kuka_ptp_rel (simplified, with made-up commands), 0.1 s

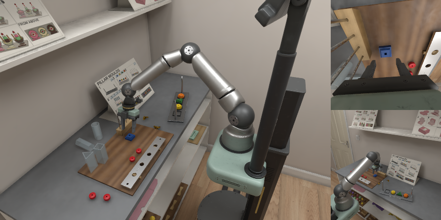R joints 26 50 49 93 -27 49 -61, 601 123 899, 0 26 -97, -100 2 0, 58. Torso joints 508. Camera -29 874 1671, 38 -73 -57, -90 -43 -5

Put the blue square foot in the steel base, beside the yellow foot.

PTP_REL {A1 -0.05, A2 0.06, A3 -0.05, A4 -0.06, A5 -0.03, A6 -0.02, A7 -0.01}
